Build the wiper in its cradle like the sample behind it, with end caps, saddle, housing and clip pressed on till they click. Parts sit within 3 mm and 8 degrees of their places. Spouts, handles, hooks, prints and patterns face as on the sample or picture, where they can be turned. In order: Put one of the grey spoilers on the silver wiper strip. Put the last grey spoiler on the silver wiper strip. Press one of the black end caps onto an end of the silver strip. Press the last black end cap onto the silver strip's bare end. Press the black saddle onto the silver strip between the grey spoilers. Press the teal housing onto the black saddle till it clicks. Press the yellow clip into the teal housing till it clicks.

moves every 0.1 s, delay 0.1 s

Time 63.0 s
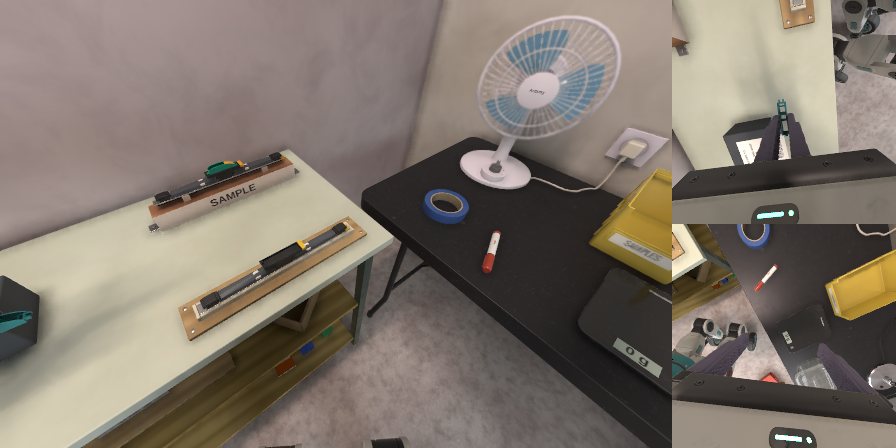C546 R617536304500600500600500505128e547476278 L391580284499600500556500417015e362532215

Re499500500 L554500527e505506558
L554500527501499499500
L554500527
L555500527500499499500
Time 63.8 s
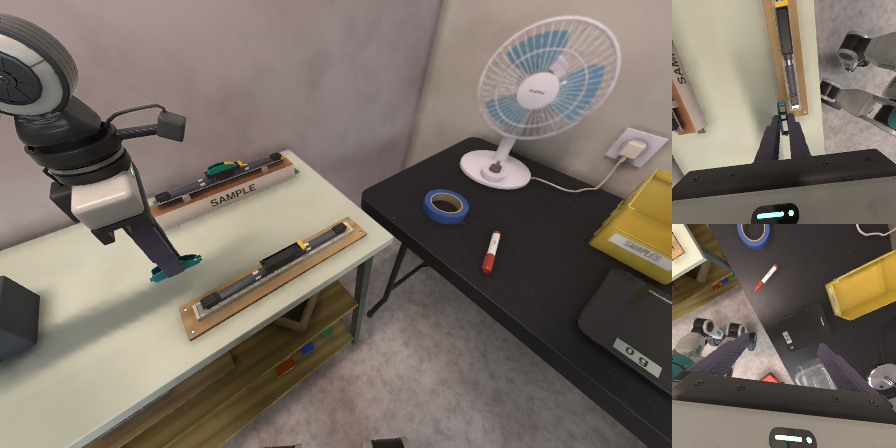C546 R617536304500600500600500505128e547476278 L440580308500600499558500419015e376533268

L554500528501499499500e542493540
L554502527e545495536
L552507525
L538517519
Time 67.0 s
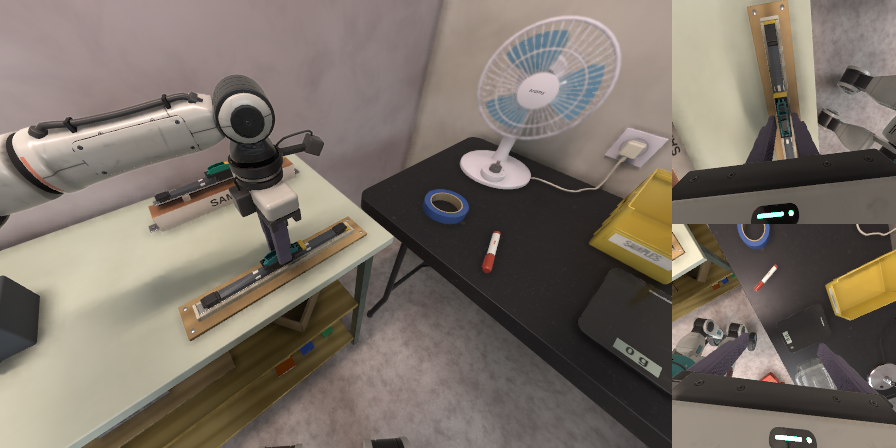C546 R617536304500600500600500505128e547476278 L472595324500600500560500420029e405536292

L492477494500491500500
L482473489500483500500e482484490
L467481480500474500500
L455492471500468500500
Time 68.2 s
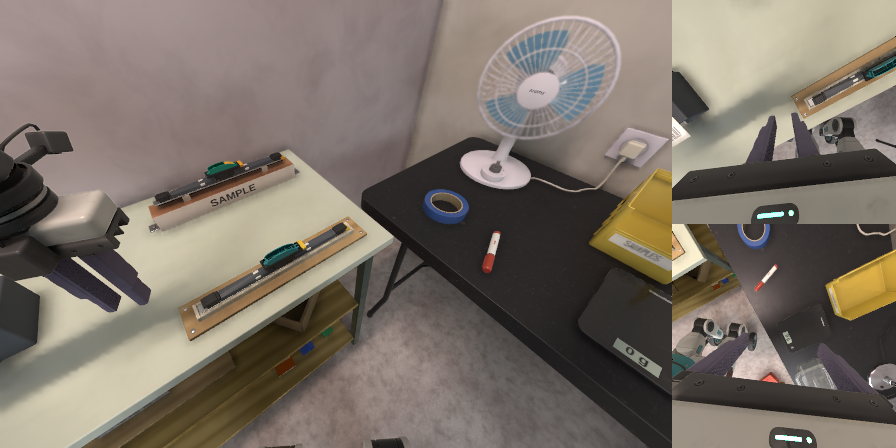C546 R617536304500600500600500505128e547476278 L421584292501600501595499533029e366532248

L449500468499465501500
L450500468499465500500
L449500467499465500500
Re499500500 L449500467499466501500e509506442
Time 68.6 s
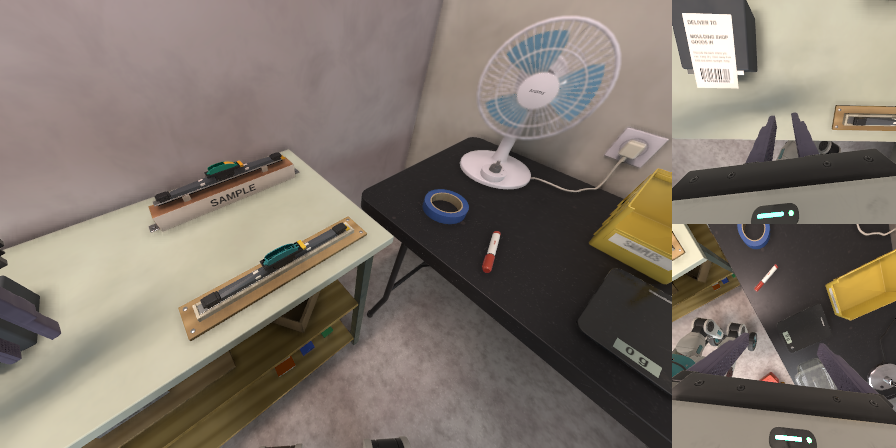C546 R617536304500600500600500505128e547476278 L399584277501600501564499577029e361533217

L449500468499466501500
L450501469499465500500
L449501468499465500500e519490457
L449500468500466501500e520481461
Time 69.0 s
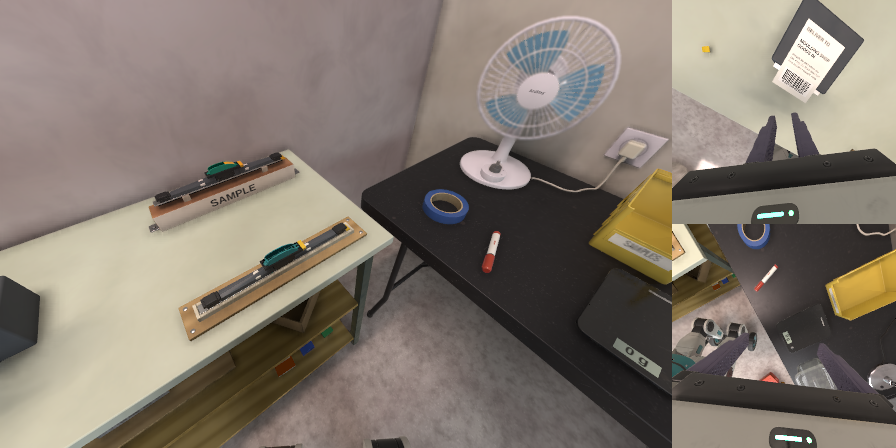C546 R617536304500600500600500505128e547476278 L376584263501600500515500599029e367535193

L449499468500466501500e518486469
L449499468499466501500e514494478
L449500468499465501500e510496486
L450502469500465501500e507497491
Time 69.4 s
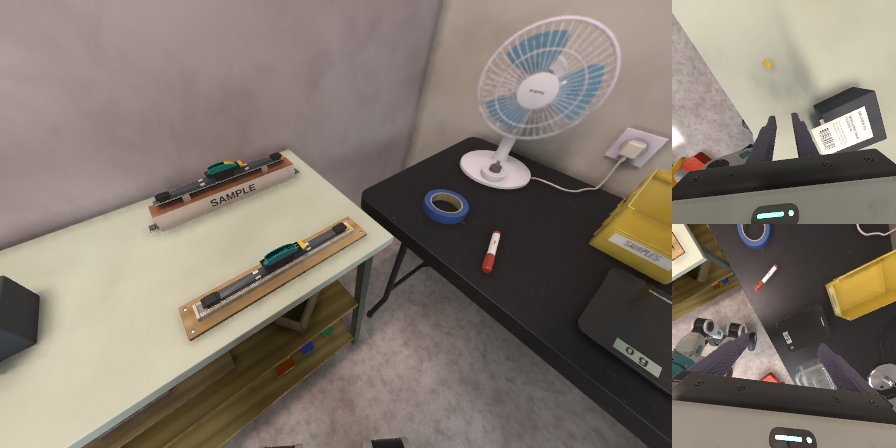C546 R617536304500600500600500505128e547476278 L353584249501600500462500592029e375529179

L452509470500466501500e505500493
L457518473499467501500
L471528483499471501500
L487533493500477501500
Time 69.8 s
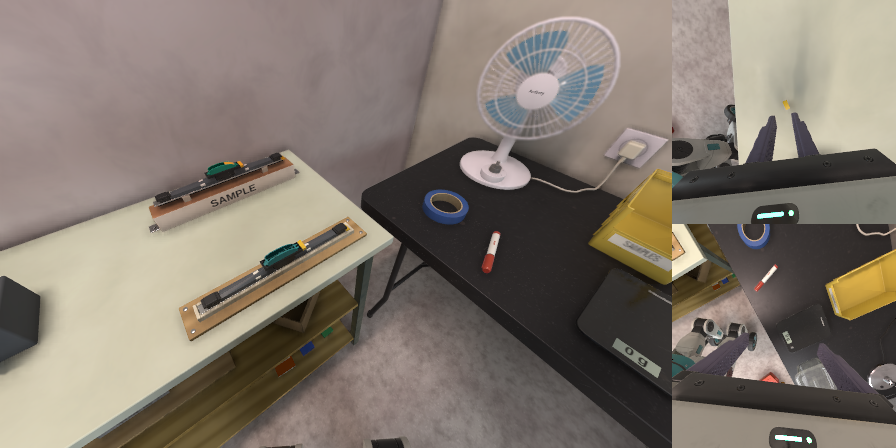C546 R617536304500600500600500505128e547476278 L333589236501600500421501561029e377529176

L497526499500485501500
L500516501500492501500
L500508502
L500503501
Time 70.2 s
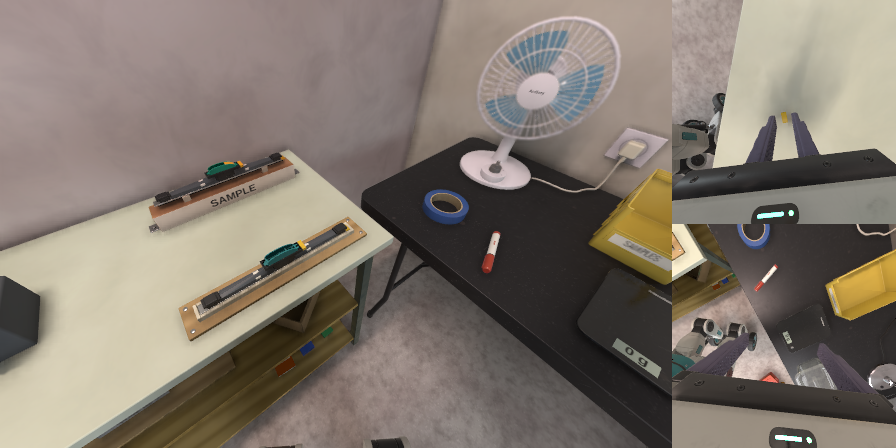C546 R617536304500600500600500505128e547476278 L332599235500600500410500543029e377530175

L500501501500500500500
hold
hold
hold
L501505500500498500500
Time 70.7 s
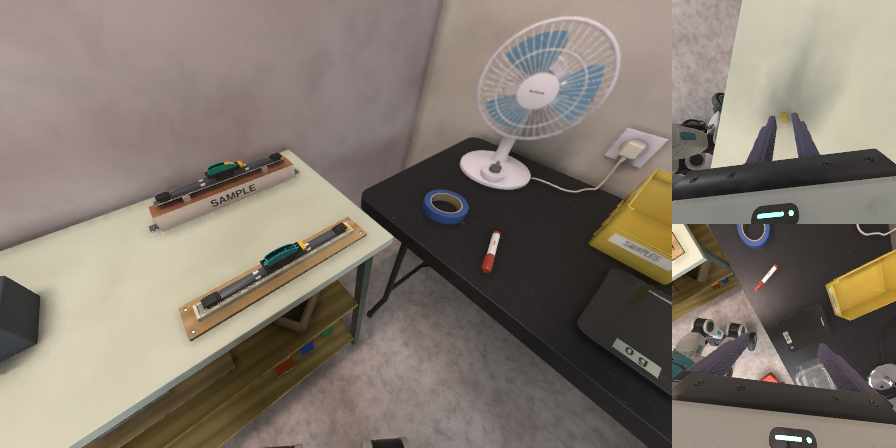C546 R617536304500600500600500505128e547476278 L332600235500600500410500543029e377530175

L501511500500497500500
L500513500500497500500
L500512500500498500500
L500509500500499500500
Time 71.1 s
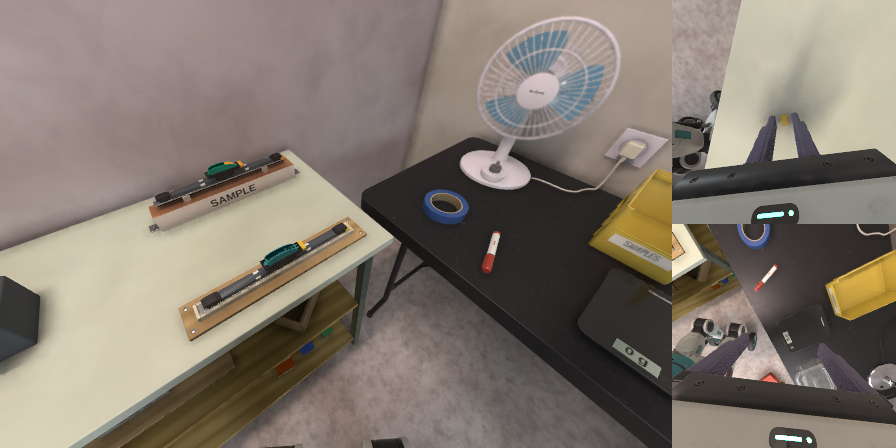C546 R617536304500600500600500505128e547476278 L332604235500600500408500540029e377530175

L500505500
L500502500
L500501500
hold
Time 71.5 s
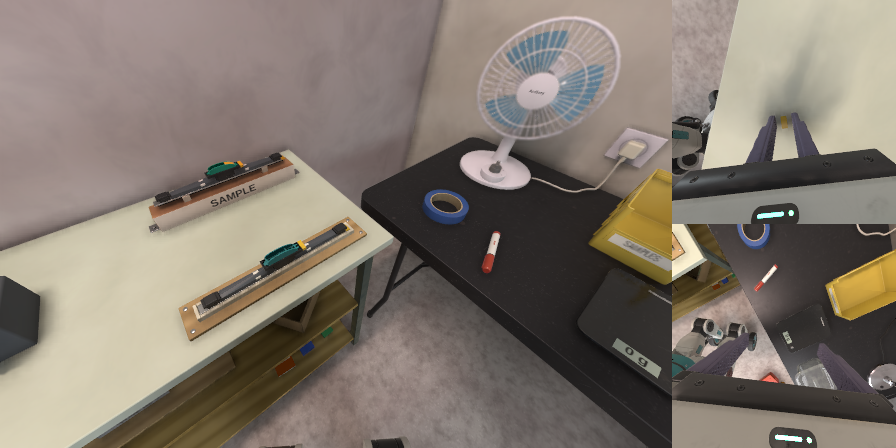C546 R617536304500600500600500505128e547476278 L332606235500600500408500539029e377531176

L500500500500500500478
hold
hold
hold
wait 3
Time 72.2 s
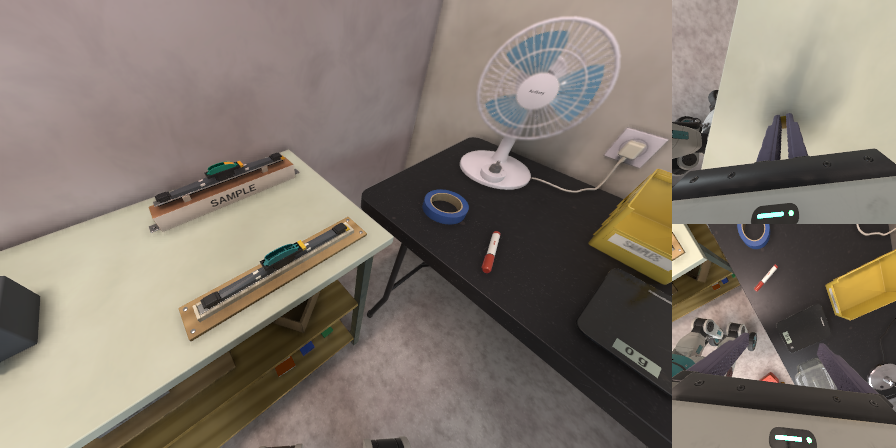C546 R617536304500600500600500505128e547476278 L332606235500600500408500539010e377531176

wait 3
L500492500e500502500
L500482500e500501500
L500470501500503500500
L503461502500508500500
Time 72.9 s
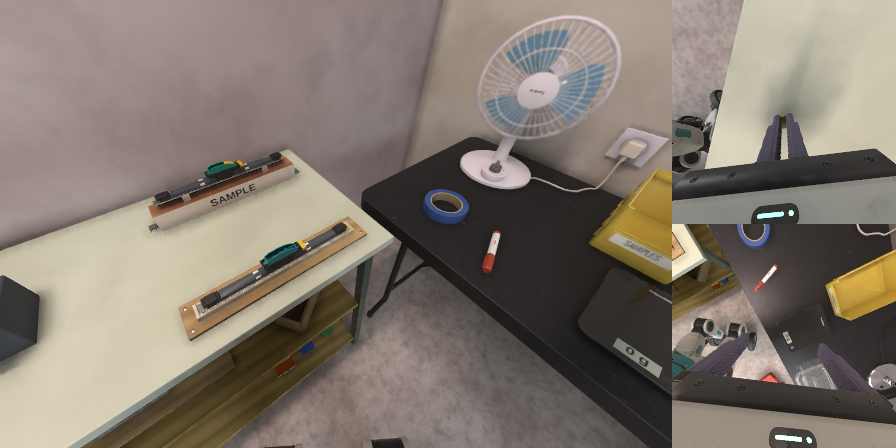C546 R617536304500600500600500505128e547476278 L332601235500600500408500540010e377531175

L516458510499519499500
L530462519498530498500
L542478527497536497500e494488510
L550493533498537497500
